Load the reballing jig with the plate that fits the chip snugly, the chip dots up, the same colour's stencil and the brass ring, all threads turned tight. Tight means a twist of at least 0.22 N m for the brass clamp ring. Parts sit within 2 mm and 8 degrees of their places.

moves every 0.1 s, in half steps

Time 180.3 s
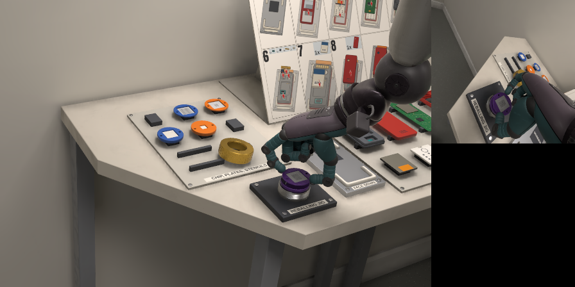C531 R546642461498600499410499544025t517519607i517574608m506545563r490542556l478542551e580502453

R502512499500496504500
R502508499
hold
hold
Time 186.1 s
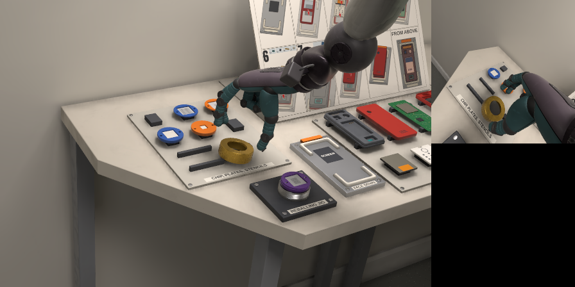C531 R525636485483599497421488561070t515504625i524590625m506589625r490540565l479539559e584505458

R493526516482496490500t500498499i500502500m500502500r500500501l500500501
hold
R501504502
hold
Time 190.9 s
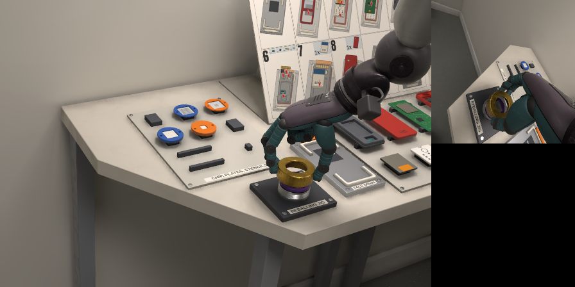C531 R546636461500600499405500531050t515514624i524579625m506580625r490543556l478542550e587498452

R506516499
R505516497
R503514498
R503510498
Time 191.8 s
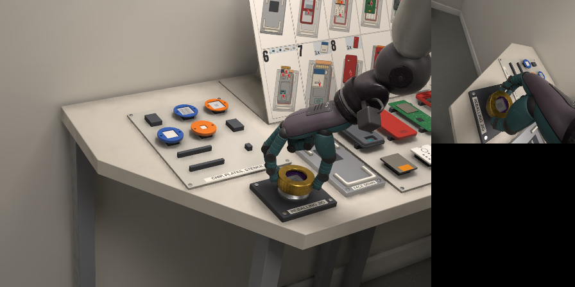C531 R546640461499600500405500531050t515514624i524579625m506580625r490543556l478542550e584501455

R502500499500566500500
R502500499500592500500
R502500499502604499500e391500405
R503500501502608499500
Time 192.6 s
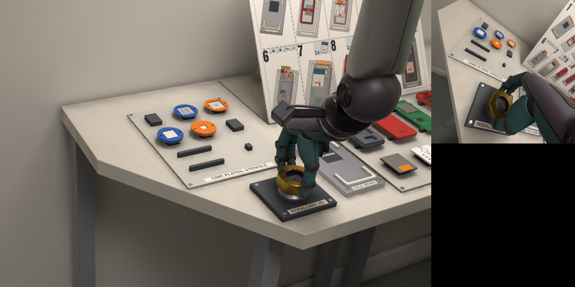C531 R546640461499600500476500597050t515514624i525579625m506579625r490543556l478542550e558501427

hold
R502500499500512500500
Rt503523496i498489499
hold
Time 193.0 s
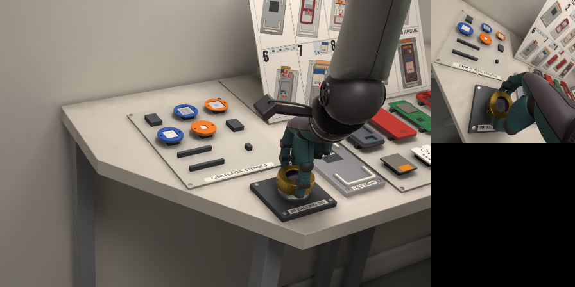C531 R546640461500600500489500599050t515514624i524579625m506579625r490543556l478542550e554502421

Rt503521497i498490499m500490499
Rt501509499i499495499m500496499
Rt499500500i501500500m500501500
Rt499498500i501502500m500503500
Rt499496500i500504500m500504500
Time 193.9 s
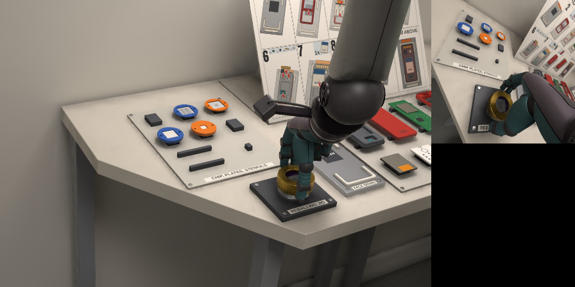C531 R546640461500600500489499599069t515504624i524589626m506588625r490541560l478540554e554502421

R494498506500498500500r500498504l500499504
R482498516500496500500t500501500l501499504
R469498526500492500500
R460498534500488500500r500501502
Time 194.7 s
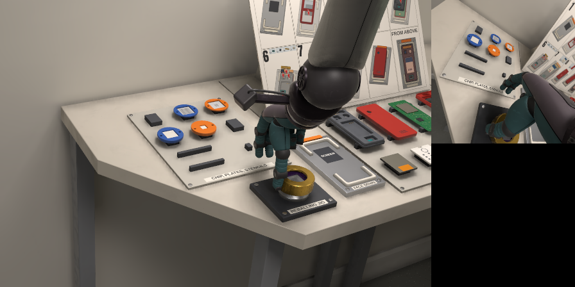C531 R536640470500600500478500598073t521500624i524589626m507588625r490540566l478539560e554503425

R527500554500478500500t493508500
R545500538500476500500t490506500
R556502515500476500500t488501499
R559502489501476502500t489496499
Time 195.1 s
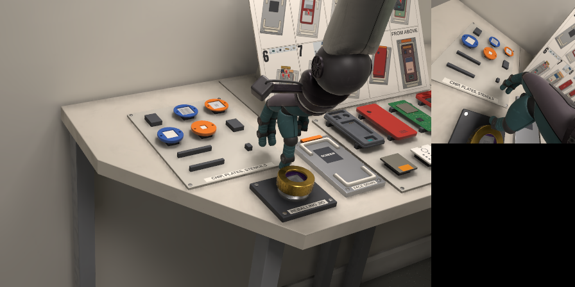C531 R541640478501600500466500594060t516514625i524589626m507588625r490540566l478539560e562502436

R549502465501478502500t493492499
R534500448499478503500t496490500
R512500436498478501500t500489500
R491500433498478501500t503491500
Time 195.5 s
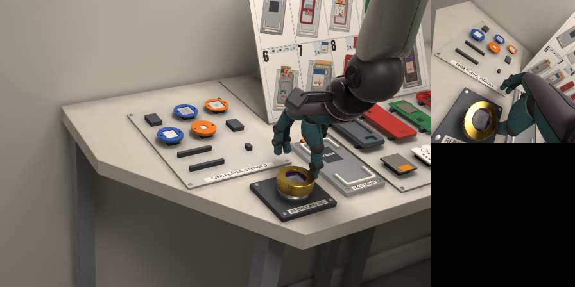C531 R548640472500600500455500589066t506507624i524589626m507588625r490540566l478539560e568501442

R467500440500478500500t506494500
R449500452500478500500t509497501
R437500475500478500500t511501501
R433500499501480502500t511504501
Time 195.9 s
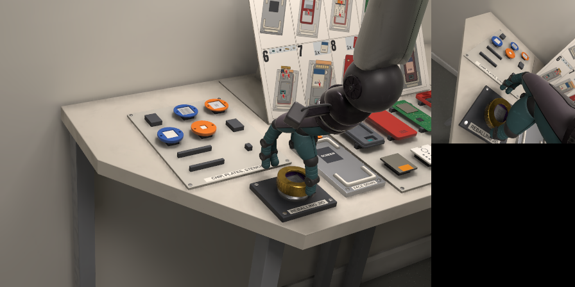C531 R541641463501600500444501583077t512496624i524589626m507588625r490540566l478539560e565501439

R439498524501480502500t507508501
R453498541501480502500t501510501
R478498551501478502500t497510501
R502498556501478502500t495509500
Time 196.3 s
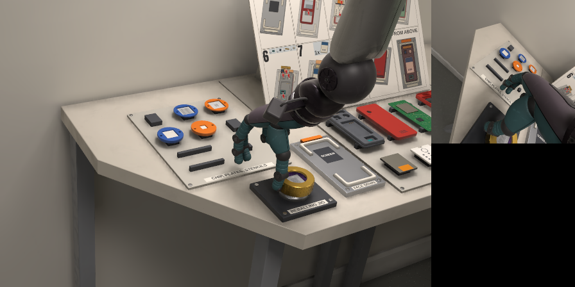C531 R532641468500600500435500576071t524503624i524589626m507588625r490540566l478539560e566502441

R526498550500478500500t493507500
R547500537500478500500
R557502512500478500500t489496500
R561502488498478501500t489491500
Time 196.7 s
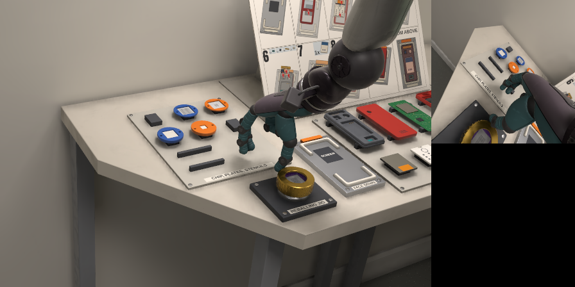C531 R537640475500600500426500568056t518517624i524589626m507588625r490540566l478539560e575502450

R552502463498476501500t492487500
R538502443498478501500t498486499
R517500433501478502500t502488499
R494500430500478500500t506492500
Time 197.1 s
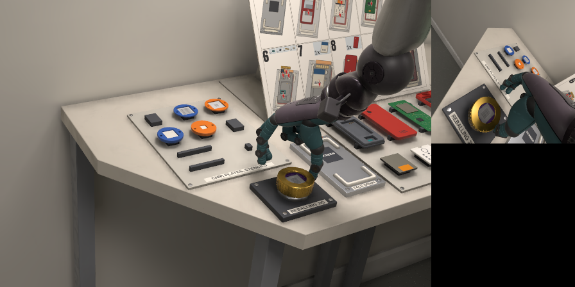C531 R544641469500600500418500558071t506503623i524589626m507588625r490540566l478539560e581502453

R471500438500478500500t508496501
R450500451498478501500t509500501
R440500471499480503500t509504501
R436498495501480502500t506508501
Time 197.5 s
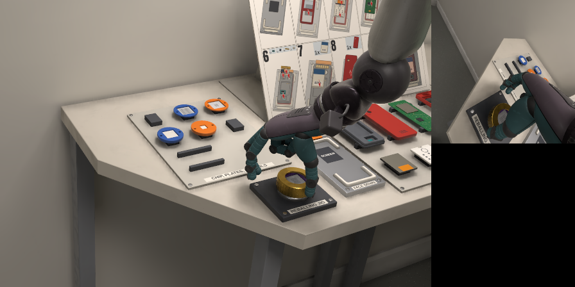C531 R538641460500600499412501547078t517495624i524589626m507588625r490540566l478539560e577503451

R443498519501480502500t501510501
R455498537501478502500t497511500
R480500550501478502500t494510500
R504500556500478500500t493507500
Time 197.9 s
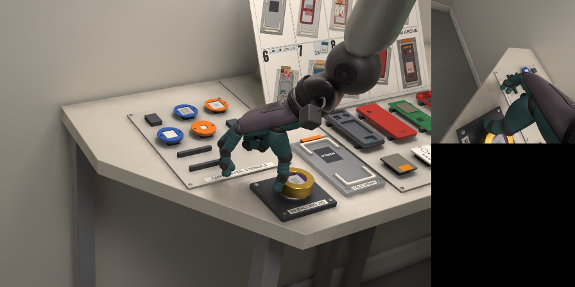C531 R529641463500600500407500537066t525507624i524589626m507588625r490540566l478539560e579504454

R531500549500478500500t491501500
R550500535500476500500t489496500
R561502511501476502500t490492500
R565502488501478502500t493488500
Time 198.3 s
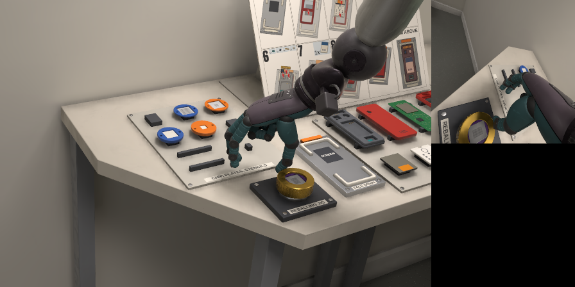C531 R535641471500600500403500524058t512515624i524589626m507588625r490540566l478539560e593507463

R558500469498480501500t498487500
R549500458498482501500t502489500
R541500456498486501500t505492500
R531500459500488500500t506496500
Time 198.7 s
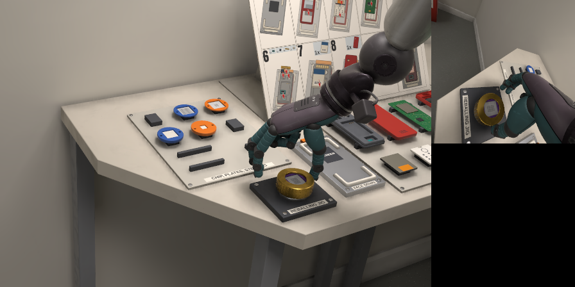C531 R543641465500600500401500514072t510501624i524589626m507588625r490540566l478539560e602507466

R521500470t504502501
Rt503504501
R506498491t502504501
hold
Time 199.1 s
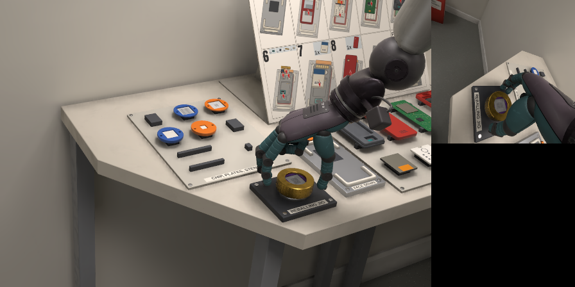C531 R546641461500600500401500511070t515504625i524589626m507588625r490540566l478539560e602506465

hold
hold
Rt500503500i499496500m500495500
R499500498
Ri500496500m500495500
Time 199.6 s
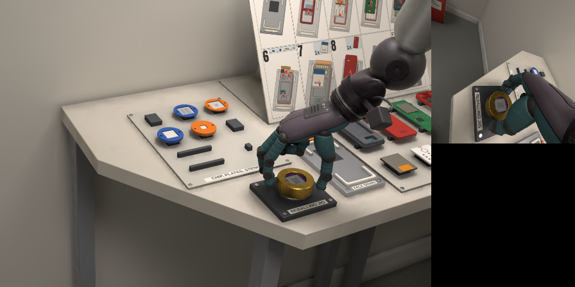C531 R546641461500600500401500511064t515506625i523586626m506585625r490540566l478539560e602506465

Rt500503500i500496500m500495500
Ri500496500m500495500
R501498497500502500500t500503500i500495500m500495500
R501500497500514500500t500503500i500495500m500495500
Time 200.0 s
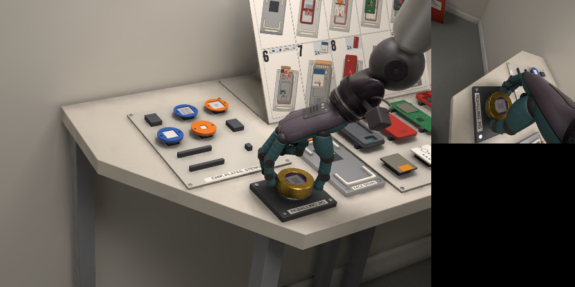C531 R545641461500600500401500511056t515509625i524581626m506579625r490540566l478539560e601506465

R501500497500530500500t500498500i500495500m500499500
R502500499500542500500i500495500
R503500501500548500500i500498500
R504498502500548500500t500508500i500497500m500495499r500500499l500500499
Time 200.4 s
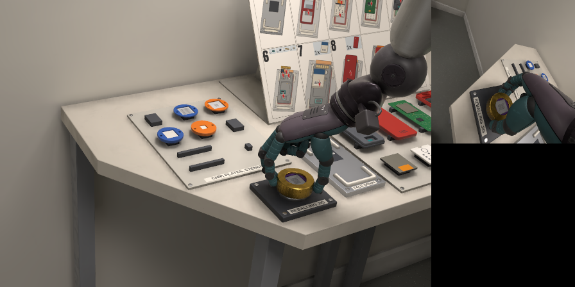C531 R545641461500600499405500530055t515507625i524576626m507579626r490540566l478539560e592504461

R504498502502548499500t501518499i499492499m500490498r500500497l501500497
R504498502502548499500t501524497i499489498m499488497
R504498502502550499500i498488498r500500497l501501497
R504498502502550499500t501524496i498486497m499486496r500500497
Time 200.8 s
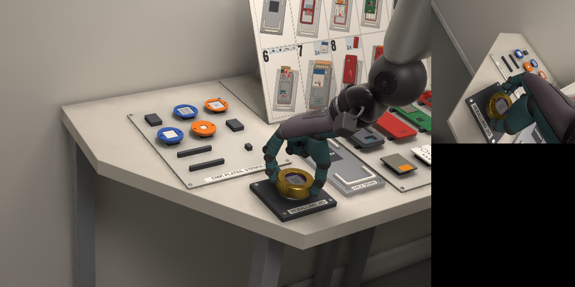C531 R545641461500600499417500555051t515511625i524576626m506577625r490540563l479539556e582503455

R504498502502550499500r500500497l500500498
R506498501500548500500r500500497l500500498
R506498501500548500500
R506498501500550500500r500501497l500501498
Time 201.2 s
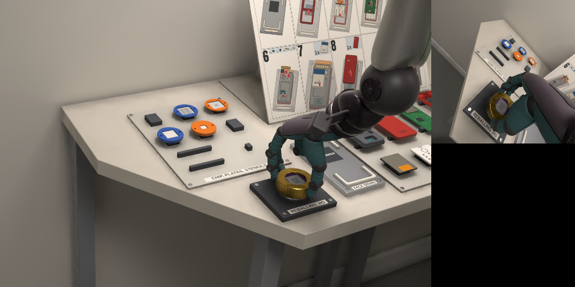C531 R545642461500600500435500576050t514510625i524575625m506576625r490540559l479540554e574503449

R506498501500548500500
R506498501500540500500
R507498500502530499500t505524497r499501499l500501498
R507498500502524499500
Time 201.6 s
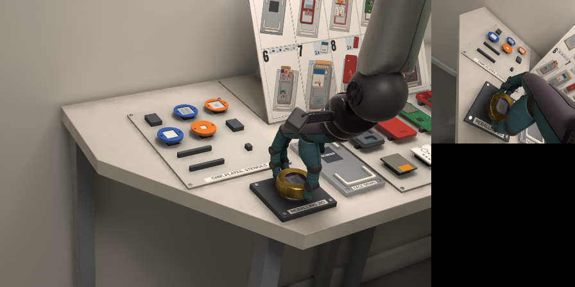C531 R545642461499600500454500589050t512510624i525575625m506577625r490541557l478541552e568503444

R507498500500520500500t507524497r500501499l500501499
R502498499500498500500
Rt508525497r500502499
hold
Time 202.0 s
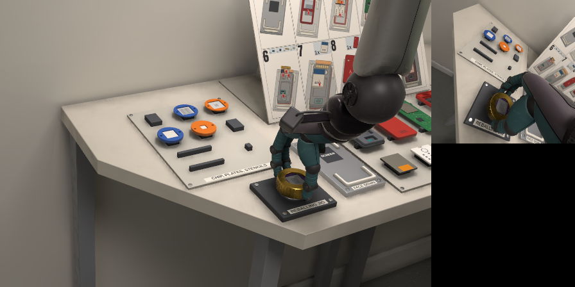C531 R545642462500600500456500590051t513510624i525575625m506576625r490542556l478542551e567503443

hold
hold
R503498498500508500500
R503498498500516500500
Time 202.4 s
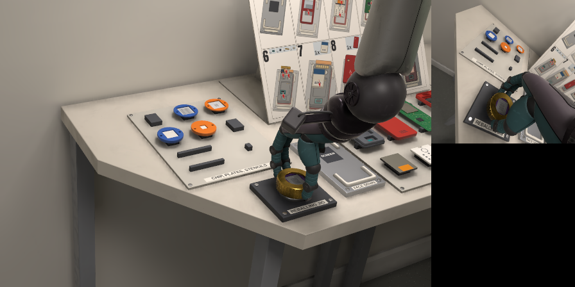C531 R545642462500600500456500590051t513510625i525575625m506576625r490543556l478542551e567503443

R504498500500522500500t508525496
R504498500500524500500
R504498500500524500500
R504498500500524500500
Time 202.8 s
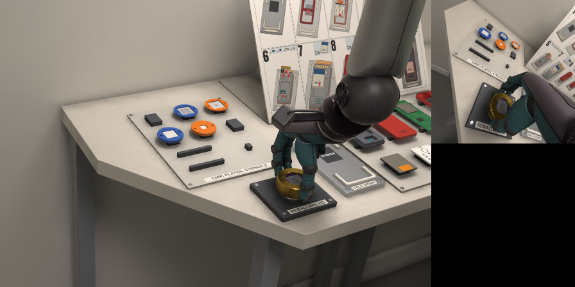C531 R545642461500600500466500594050t513511624i525574625m506577625r490543556l478542551e565503440

hold
hold
R506498499500506500500
hold
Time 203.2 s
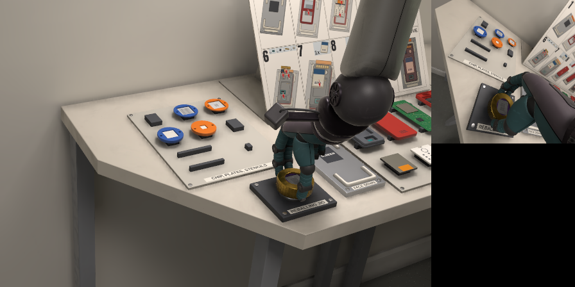C531 R545641461500600500472500596050t513511624i525574625m506577625r490543556l478542551e563503438

hold
R502498499500500500500t509524496
hold
hold
hold
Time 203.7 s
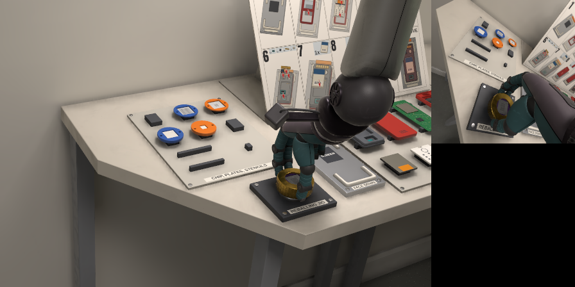C531 R544642461500600500471500596050t514511624i524574625m507577625r490543556l478542551e563503438

Rt508520497i497490498m500488497
Rt503508499i499496499m500495499
R504498500t500499500i500501500m500501500
Rt500498500i501503500m500503500
Rt500496500i500505500m500504500
Rt500488500i500518500m500515500r500498504l500499503
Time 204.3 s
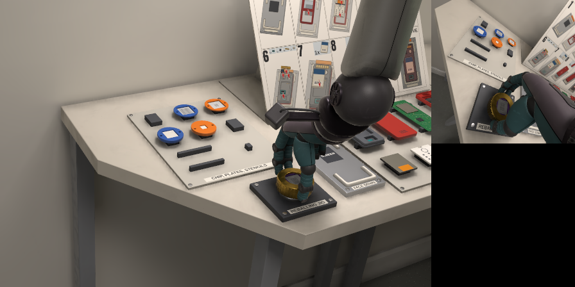C531 R545641461500600500472500596059t514507624i525579625m507581626r490543556l478542551e563502438

Rt501487500i499519500m500516500
Rt501493500r500498507l501498506
Ri499504500r500500504l500499503
Rr500500503l500500503
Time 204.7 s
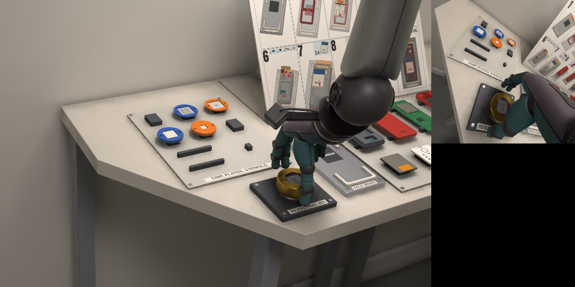C531 R545641461500600500472500596084t515497624i524596626m507596625r490541563l478540557e563502438

R502498499r500500502l500500502
R503486501500502500500r500500502
R504468500501504502500r500500502
R507452500507498507500l501500501
R508442497514490515500r500499501
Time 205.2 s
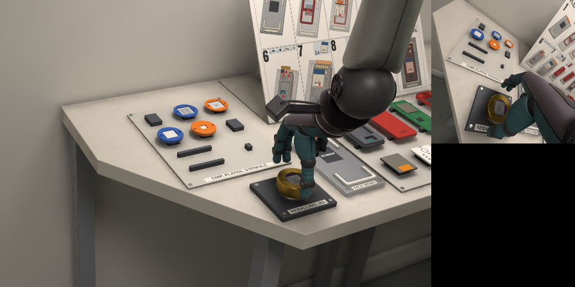C531 R545638462499600501473498596084t515497624i524596626m507596625r490541565l478540559e565499436

R508438497520484521500r500499501
R507434496524480523500l500499501
R506436494526480524500
R506436494528480525500
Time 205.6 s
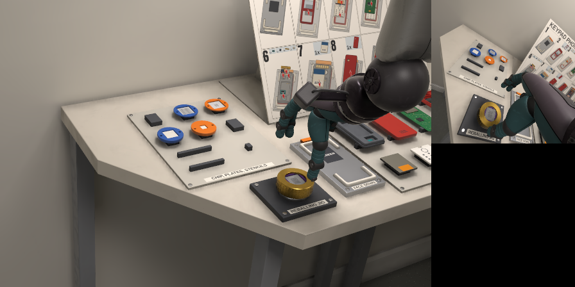C531 R545627462487598513465483592084t515497624i524596626m507596625r490540566l479539560e571494436

R506438494526480524500
R506442494525480522500
R504458495519486516500
hold
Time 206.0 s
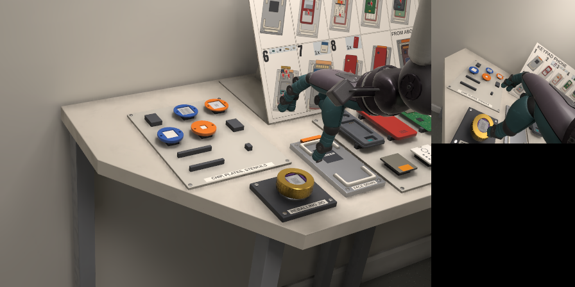C531 R545618461473593525458465584084t515497624i524596626m507596625r490540566l479539560e574493436

hold
hold
hold
hold
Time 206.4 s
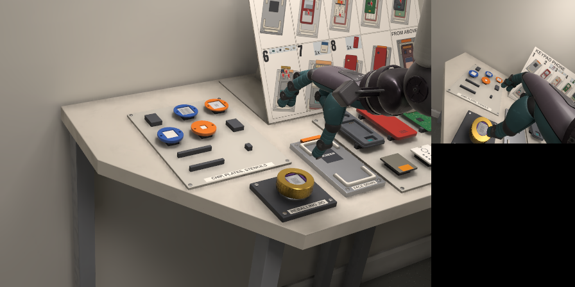C531 R545617461471592526458463583084t515497624i524596626m507596625r490540566l479539560e574493436

hold
hold
hold
hold
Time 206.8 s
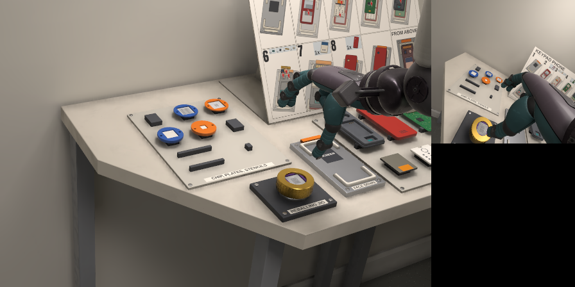C531 R545617461471592526458463583084t515497624i524596626m507596625r490540566l479539560e574493436

hold
hold
hold
hold
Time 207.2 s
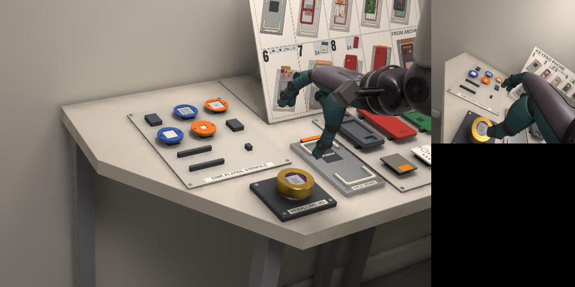C531 R545617461471592526458463583084t515497624i524596626m507596625r490540566l479539560e574493436

done
